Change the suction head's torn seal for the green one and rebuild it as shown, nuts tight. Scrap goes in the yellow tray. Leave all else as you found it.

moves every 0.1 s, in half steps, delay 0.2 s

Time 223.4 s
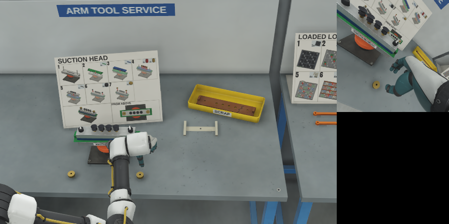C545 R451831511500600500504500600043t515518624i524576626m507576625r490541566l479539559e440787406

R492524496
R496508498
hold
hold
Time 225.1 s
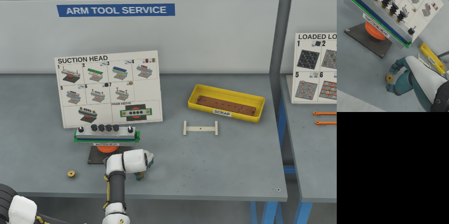C545 R449843509500600500504500600034t515522624i524570626m507571625r490541566l479539559e435793405

Rt500504500m500496500
Rt500505500i500496500m500495500
Rt500505500i500494500
Rt500501500i500499500m500495500
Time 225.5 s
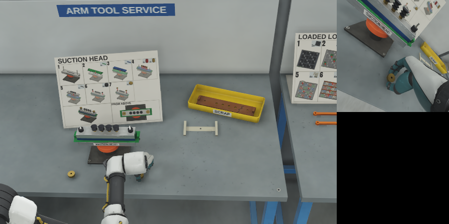C545 R449844509500600500504500600024t515526625i524564626m507566625r490541566l479539559e434794405

Rt500503499i499498499m500499499
Rt501509498i499496499m499497499r500500498l500500499
Rt501515496i499494498m499496498r500500497l501500497
Rt501516496i499493498m499494498
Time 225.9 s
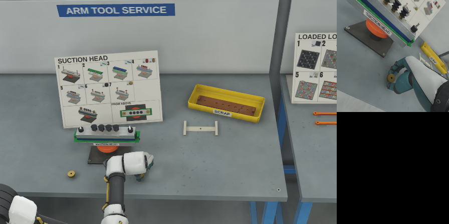C545 R449844509500600500504500600022t515527625i524563626m506565625r490541566l479539559e434794405

Ri499492498m500493498r500500497l501501497
Rr500500497l501501497
R497486499t502514496m500493497
R498470501i498492497r500500497l500500498
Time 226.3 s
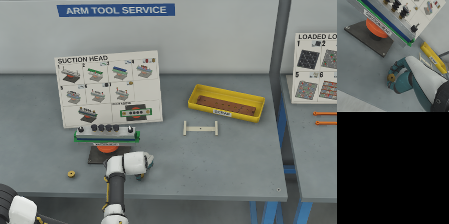C545 R449844509500600500504500600020t515529624i524562626m506564625r490541562l479540555e434794405

R498448501500492500500l500500498
R498430504500480500500r499500497l500500498
R494412513500462500500
R493400522500446500500
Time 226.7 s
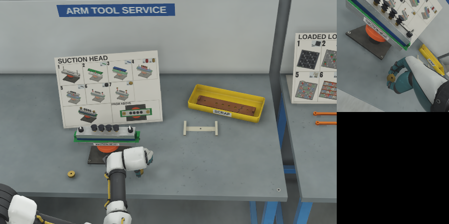C545 R449835509500600500498500600019t515529624i523562625m506564625r490541559l479540553e440786405

R491402533500438500500t502515496m500494498r500501498l500501499
R488412544500438500500
R482428553501440502500
R480438559501442502500
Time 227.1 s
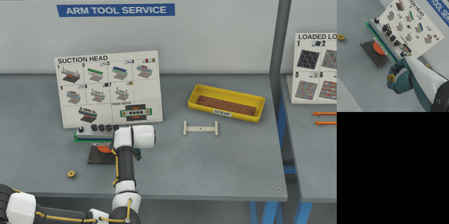C545 R447816515501600500458500591019t515529624i523562625m506564625r490541557l479541552e443779417

R479448562500446500500r500502499l500501499
R480458564500454500500
R481466566500460500500
R481476558500468500500
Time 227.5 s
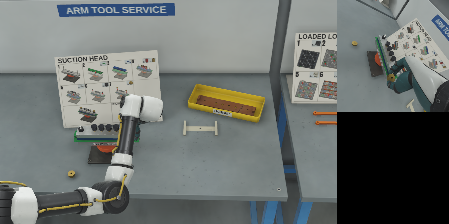C545 R444805529500600500426499568019t515529624i523562625m506564625r490543556l478541551e430779446

R482486546501480497500
R487498528501490497500
R493504512
R497504499
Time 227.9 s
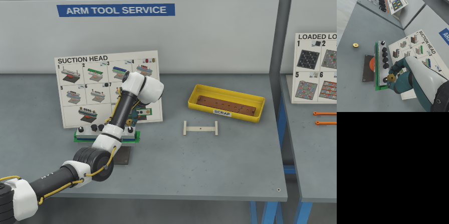C545 R441803539499600500416500554019t515529624i523562625m506564625r490543556l478542550e420768463

hold
hold
hold
hold
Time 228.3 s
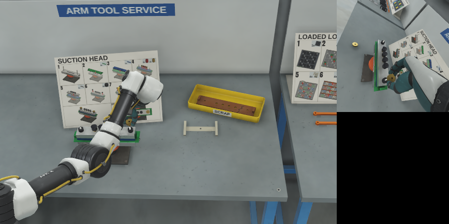C545 R441804540500600500416500554019t515529624i523562625m506564625r490543556l478542550e420768464

hold
R498496497
hold
R497502495
R496508493
R497508492
R497506495
R498504497
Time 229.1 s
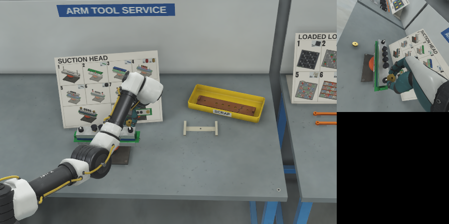C545 R441806539500600500416500554019t515529624i523562625m506564625r490543556l478542550e420770463

R496504498
hold
hold
R498496497
